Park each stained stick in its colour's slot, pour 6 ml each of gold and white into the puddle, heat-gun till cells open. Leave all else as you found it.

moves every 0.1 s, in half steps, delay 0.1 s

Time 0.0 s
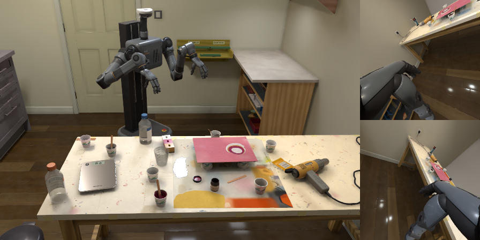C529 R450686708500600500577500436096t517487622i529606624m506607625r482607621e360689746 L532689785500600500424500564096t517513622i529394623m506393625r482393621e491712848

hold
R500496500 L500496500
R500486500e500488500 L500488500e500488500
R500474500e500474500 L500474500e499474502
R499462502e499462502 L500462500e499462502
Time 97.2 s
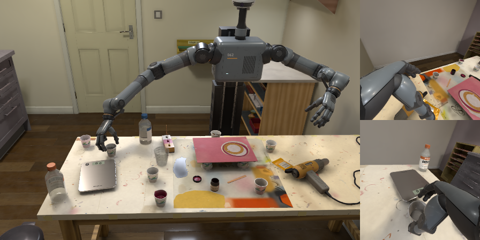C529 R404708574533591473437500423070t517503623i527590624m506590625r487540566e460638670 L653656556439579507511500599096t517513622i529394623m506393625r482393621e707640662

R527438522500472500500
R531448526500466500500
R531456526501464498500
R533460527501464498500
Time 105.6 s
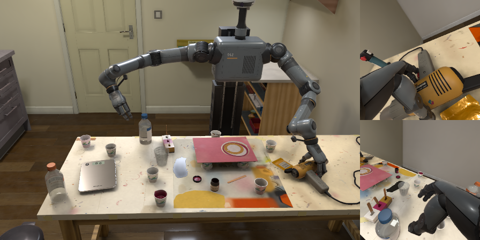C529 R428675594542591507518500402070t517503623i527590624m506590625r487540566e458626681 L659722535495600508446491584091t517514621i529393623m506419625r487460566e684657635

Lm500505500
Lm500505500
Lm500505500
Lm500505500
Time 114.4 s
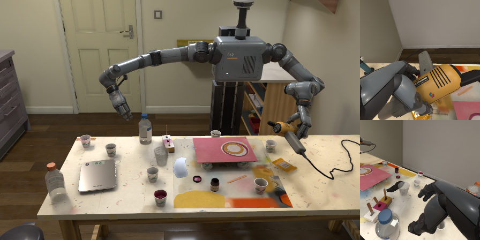C529 R428675594542591507518500402070t517503623i527590624m506590625r487540566e458626681 L624673547443582496465480591070t517500624i528401626m506426624r486458557e692656646

L431492526490508535500e482538529
L428492527490508535500e478540529
L428494527490506535500e474542531
L428494527488506534500e469540531
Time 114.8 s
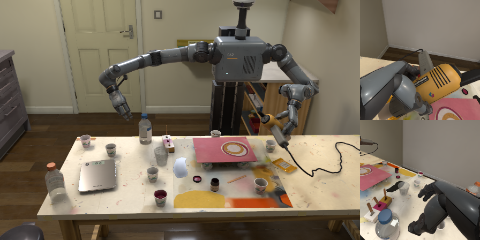C529 R428675594542591507518500402070t517503623i527590624m506590625r487540566e458626681 L608671552424565494475479594070t517500624i528401626m506426624r486458557e687665652

L428494527487508536500e467540532
L428494527487508536500e463540530
L428494527490506535500
L428494527490506535500
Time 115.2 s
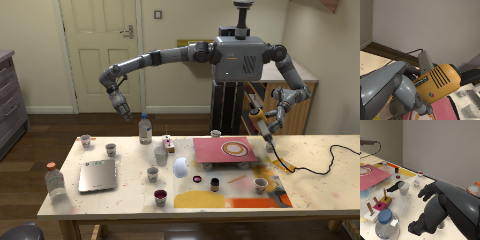C529 R428675594542591507518500402070t517503623i527590624m506590625r487540566e458626681 L592670557410542494485481597070t517500624i528401626m506426624r486458557e679673658

L427494526490508535500
L427496526488508534500
L427494526488506534500
L429490525488506534500
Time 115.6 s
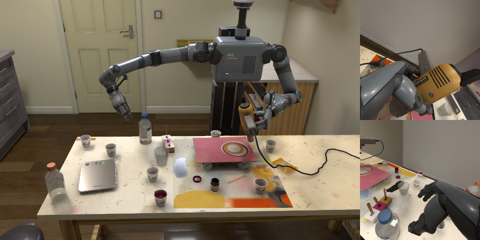C529 R428675594542591507518500402070t517503623i527590624m506590625r487540566e458626681 L576669563402518497494486599070t517500624i528401626m506426624r486458557e669680663

L432488524491506534500
L447486519493506526500
L464486512493504517500
L485490499495502509500i500512503
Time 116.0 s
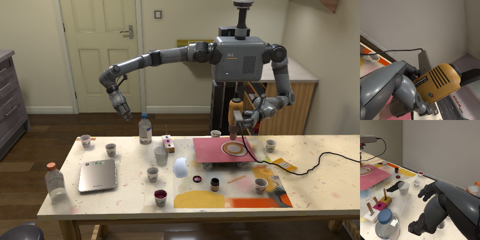C529 R428675594542591507518500402070t517503623i527590624m506590625r487540566e458626681 L563666567400496500501491600070t517500624i528401626m506426624r486458557e662683664

L500494487
L510498482
L511498483
L512496486
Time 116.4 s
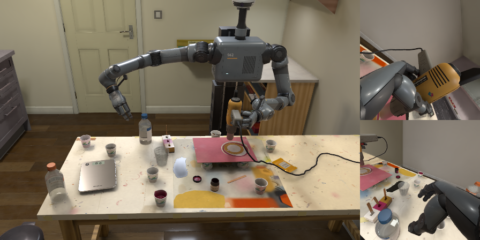C529 R428675594542591507518500402070t517503623i527590624m506590625r487540566e458626681 L563665564400494501501492600069t517498624i528401626m506425624r486458557e664681660

L513496489
L515496490
L514496492
L515498494
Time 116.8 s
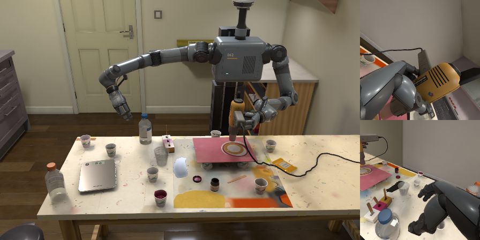C529 R428675594542591507518500402070t517503623i527590624m506590625r487540566e458626681 L565665562400494501501492600069t517498624i528401626m506425624r486458557e667679658

L514496496
L513496498
L512496500
L512496500
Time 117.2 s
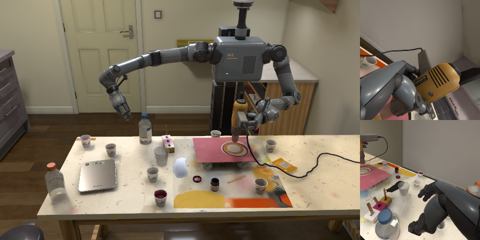C529 R428675594542591507518500402070t517503623i527590624m506590625r487540566e458626681 L568665561400494501501492600069t517498624i528401626m506425624r486458557e670678657

L511496501
L510498503
L508498502
L506496501t501469498i500512502
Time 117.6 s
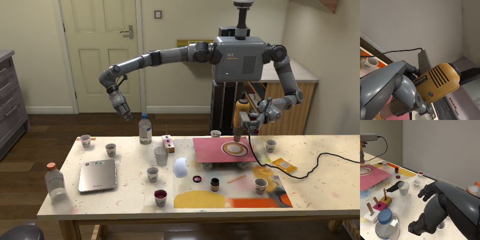C529 R428675594542591507518500402070t517503623i527590624m506590625r487540566e458626681 L570665561400494501501492600069t517498624i528401626m506425624r486458557e673676657

L505496503i500512502
Li500511502
Li500511502
Li500510502m500515496
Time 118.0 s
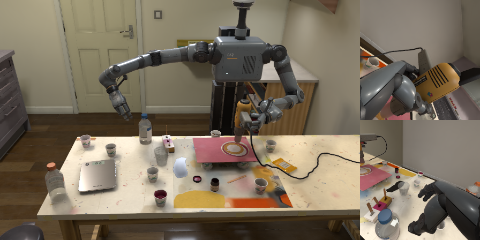C529 R428675594542591507518500402070t517503623i527590624m506590625r487540566e458626681 L571665561400494501501492600068t516497624i528402626m506424624r486458557e674676657

Li500511502
L497496501i500511502
L496496500i500511502
L494496499t503469498i500511502
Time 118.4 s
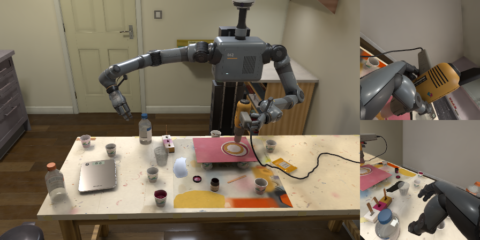C529 R428675594542591507518500402070t517503623i527590624m506590625r487540566e458626681 L571665561400494501501492600068t516497624i528402626m506424625r486458557e673676657

L493496501i500511502
L492496502i500510502
L492498502i500510502
L489498503i500511502
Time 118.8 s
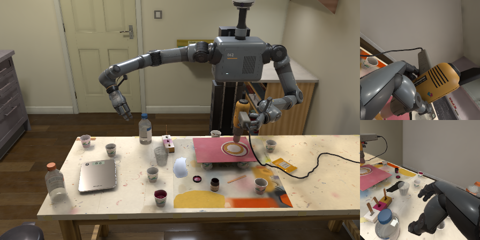C529 R428675594542591507518500402070t517503623i527590624m506590625r487540566e458626681 L569665561400494501501492600068t516497624i528402626m506424625r486458557e671677657

L486496504i500511502
L486496504i500511502
L485496506i500511502
L486496508i500510502
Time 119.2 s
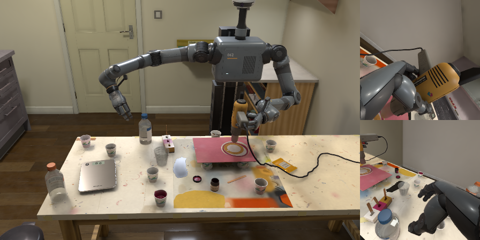C529 R428675594542591507518500402070t517503623i527590624m506590625r487540566e458626681 L567665561400494501501492600068t516497624i528402626m506424625r486458557e668679657

L485496510i500510502
L486496513i500510502
L487498516i500511502
L489498517i500511502
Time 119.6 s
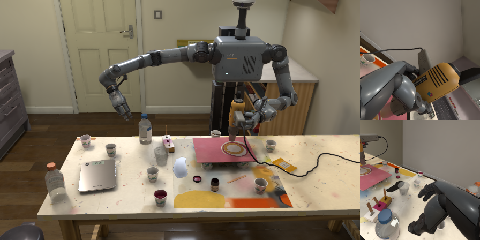C529 R428675594542591507518500402070t517503623i527590624m506590625r487540566e458626681 L564665563400494501501492600068t516497624i528401626m506424625r486458557e664681660

L490496518i500511502
L491496520i500510502
L493496521i500510502
L496496520i500510502
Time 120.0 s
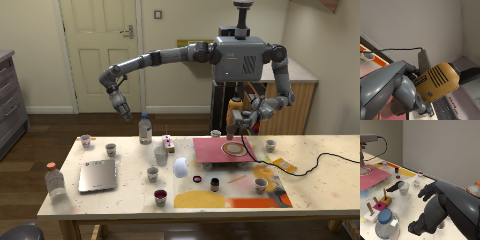C529 R428675594542591507518500402070t517503623i527590624m506590625r487540566e458626681 L562665567400494501501492600068t516497624i528402626m506424625r486458557e662683664

L500496521t503470498i500511502
L502496522i500511502
L503498520i500511502
L502496513i500510502
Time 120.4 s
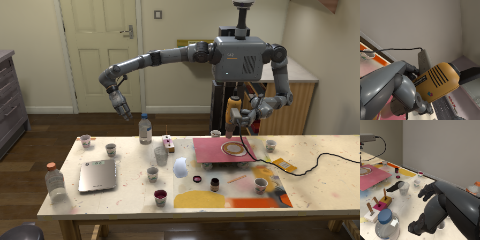C529 R428675594542591507518500402070t517503623i527590624m506590625r487540566e458626681 L562665571400494501501492600068t517497624i528402626m506424625r486458557e662683668

Li500510502
Li500510502
Li500511502
Li500511502
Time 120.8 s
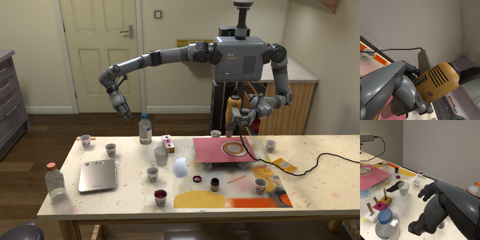C529 R428675594542591507518500402070t517503623i527590624m506590625r487540566e458626681 L562665572400494501501492600068t517497624i528401626m506424625r486458557e662683668

L502498508i500511502
L508498515i500510502
L509496516i500510502
L510494515i500510502
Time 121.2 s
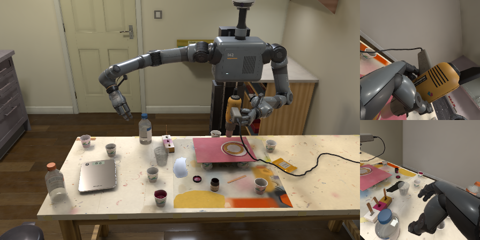C529 R428675594542591507518500402070t517503623i527590624m506590625r487540566e458626681 L563665574400494501501492600068t517497624i528402626m506424625r486458557e663683670

L511496513i500510502
L512498511i500510502
L513496509i500510502
L512496507i501510502
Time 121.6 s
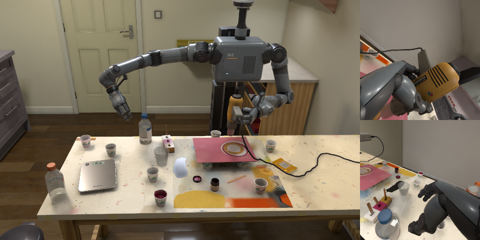C529 R428675594542591507518500402070t517503623i527590624m506590625r487540566e458626681 L565665576400494501501492600068t517497624i528401626m506424625r486458557e666682673

L511498506i501510502
L509498505i501510502
L510496503i501510502
L508496502i501510502
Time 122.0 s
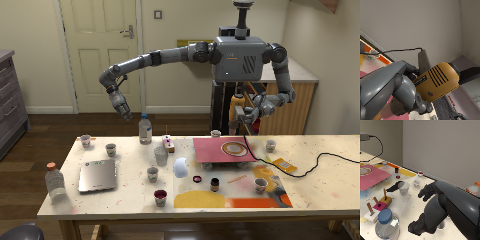C529 R428675594542591507518500402070t517503623i527590624m506590625r487540566e458626681 L568665577400494501501492600068t517497624i528401626m506424625r486458557e669681673

L506496501i501510502
L505496503i501510502
Li501510502
L502498501i501510502
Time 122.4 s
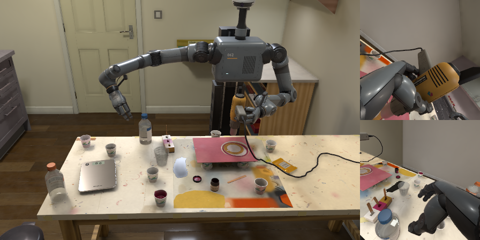C529 R428675594542591507518500402070t517503623i527590624m506590625r487540566e458626681 L569665577400494501501492600068t517497624i528401626m506424625r486458557e670681673

Li501510502
L499498502i501510502
L497498501i501510502
L495498502i501510502
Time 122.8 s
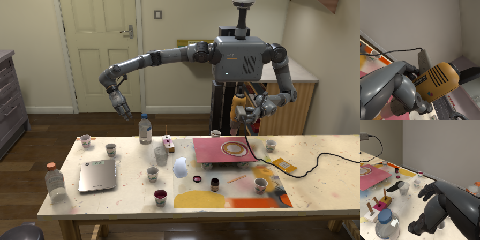C529 R428675594542591507518500402070t517503623i527590624m506590625r487540566e458626681 L569665577400494501501492600068t517497624i528401626m506424625r486458557e670681673

L493496501i501510502
L493496501i501510502
L492496498i501510502
L492498498i501510502
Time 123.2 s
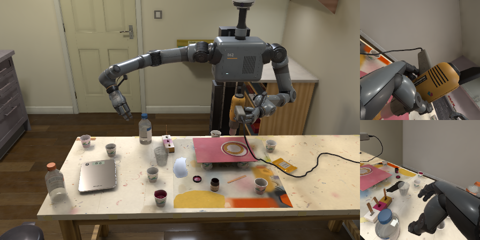C529 R428675594542591507518500402070t517503623i527590624m506590625r487540566e458626681 L567665577400494501501492600068t517497624i528401626m506424625r486458557e668682673

L490498497i501510502
L489496496i501510502
L487496495i501510502
L488498493i501510502
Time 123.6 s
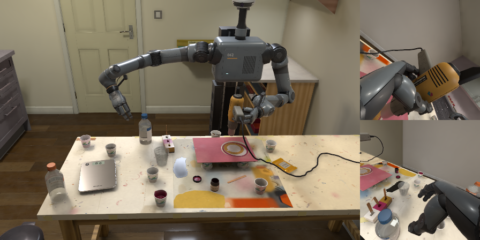C529 R428675594542591507518500402070t517503623i527590624m506590625r487540566e458626681 L565665576400494501501492600068t517497624i528401626m506424625r486458557e665683672

L489496492i501510502
L490496490i501510502
L492498486i501510502
L492498485i501510502
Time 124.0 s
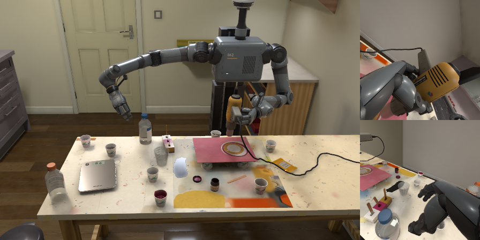C529 R428675594542591507518500402070t517503623i527590624m506590625r487540566e458626681 L563665573400494501501492600068t517497624i528401626m506424625r486458557e663683669

L492496485i501510502
L495496484i501510502
L498496483i501510502
L502496480i501510502
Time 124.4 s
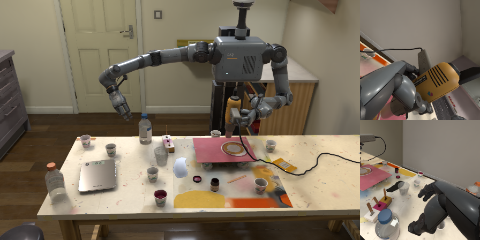C529 R428675594542591507518500402070t517503623i527590624m506590625r487540566e458626681 L561665570400494501501492600068t517497624i528401626m506424625r486458557e662683666

L503496481i501510502
L506496481i501510502
L509498484i501510502
L510498485i501510502
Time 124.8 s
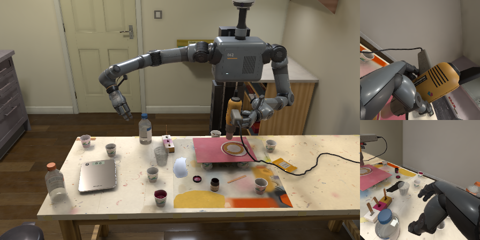C529 R428675594542591507518500402070t517503623i527590624m506590625r487540566e458626681 L562665565400494501501492600068t517497624i528401626m506424625r486458557e663682661

L512496486i501510502
L513496489i501510502
L515498490i501510502
L514496492i501509502
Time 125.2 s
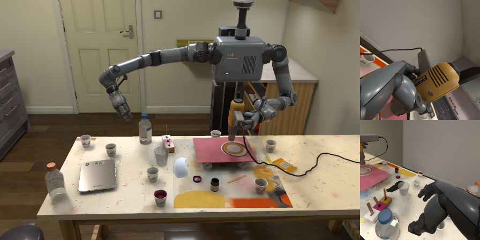C529 R428675594542591507518500402070t517503623i527590624m506590625r487540566e458626681 L565665562400494501501492600068t517497624i528401626m506424625r486458557e666680658

L513496493i501509502
L514496496t502470498i501510502m500515496
L513496498i501510502
L513496500i501510502
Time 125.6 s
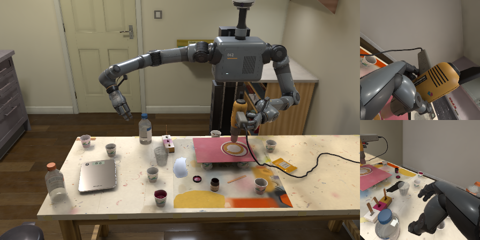C529 R428675594542591507518500402070t517503623i527590624m506590625r487540566e458626681 L568665561400494501501492600068t517497624i528401626m506424625r486458557e669678657

L511496501i501510502
L511496501i501510502
L509498500i501510502
L508498502i501510502
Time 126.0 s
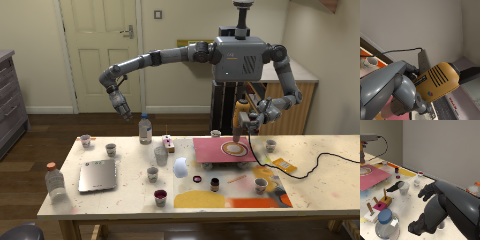C529 R428675594542591507518500402070t517503623i527590624m506590625r487540566e458626681 L570665561400494501501492600068t517497624i528401626m506424625r486458557e672677657

L505496503i501509502
L505496503i501509502
Li501510502
Li501510502
